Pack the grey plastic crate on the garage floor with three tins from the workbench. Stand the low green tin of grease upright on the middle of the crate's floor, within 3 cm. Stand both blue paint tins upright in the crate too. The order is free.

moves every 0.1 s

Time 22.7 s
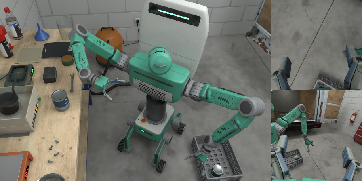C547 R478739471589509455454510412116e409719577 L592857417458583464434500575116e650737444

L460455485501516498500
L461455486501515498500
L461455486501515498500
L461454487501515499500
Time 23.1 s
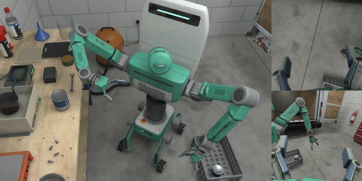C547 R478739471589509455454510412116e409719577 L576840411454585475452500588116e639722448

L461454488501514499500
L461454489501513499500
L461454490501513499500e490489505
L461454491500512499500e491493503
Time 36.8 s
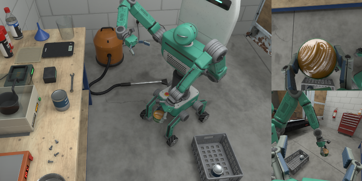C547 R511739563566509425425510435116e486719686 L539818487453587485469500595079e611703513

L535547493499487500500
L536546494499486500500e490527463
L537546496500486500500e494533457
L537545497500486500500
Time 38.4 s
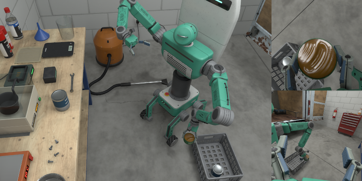C547 R512739563566509425425510435116e486719687 L605894490480587455409501541079e632783461

L545536513500486501500e543551503
L546535513501486500500e540545508
L545535513501487500500e537541511
L545535513500487500500e539539514
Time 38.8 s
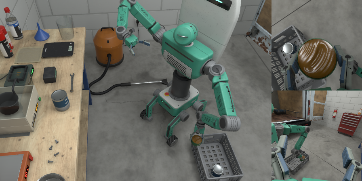C547 R512739563566509425425510435116e486719686 L621908494488587453403500525079e648803464

L546536513500487500500e535536516
L546536511500487500500e533532518
L545537510501488500500e532528519
L544538507501488500500e532526521
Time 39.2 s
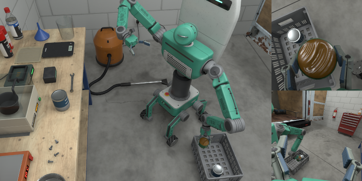C547 R512739563566509425425510435116e486719686 L642926499498587451400500504079e662817471

L542540504500488500500e529525522
L540542500500488500500e526524523
L537544498501489500500e522524524
L534546494501489500500e518524524
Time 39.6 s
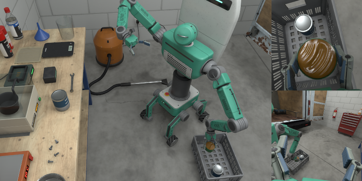C547 R512739563566509425425510435116e486719686 L658944499506587451401500488079e672828481

L530548491500490500500e514526526
L525549488500490500500e511528529
L521550487500491500500e507530532
L517549487500492500500e501532534
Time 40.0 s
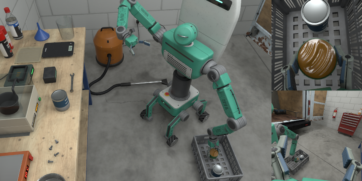C547 R512739563566509425425510435116e486719686 L669965495513587453404500474079e677839493

L513547488500494500500e494534536
L508541491e489531534
L505534494e486528532
L502524497e487522527
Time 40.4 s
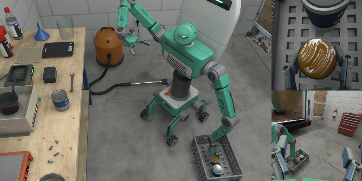C547 R512739563566509425425510435116e486719686 L673984491516587454405500469079e673853507

L500515499e490515520
L500506500
L499501500
hold
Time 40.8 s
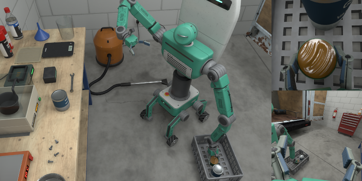C547 R511739563566509425425510435116e486719686 L673988491516587453405500469079e670856512

hold
L500502499500500500518
hold
hold
hold
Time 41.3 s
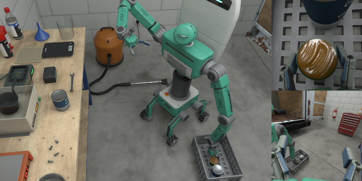C547 R511739563566509425425510435116e486719686 L673989491516587454405500469097e670857513

hold
L499498500
L500490499
L500475496500502500500e525480482
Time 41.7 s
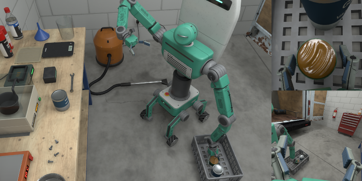C547 R512739563566509425425510435116e486719686 L673986490516587453405500469097e670856512

L500459490499503500500e538467475
L496449485498504500500e537460470
L492444481498505500500e529457466
L489444481498506500500
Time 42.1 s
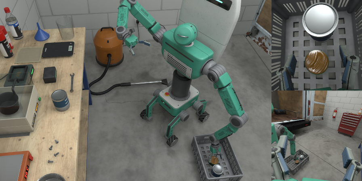C547 R512739563566509425425510435116e486719686 L671966484513586451403500475097e684841500

L487444482498506500500
L484445482498506500500
L481445482498506500518
L479446483498506500500
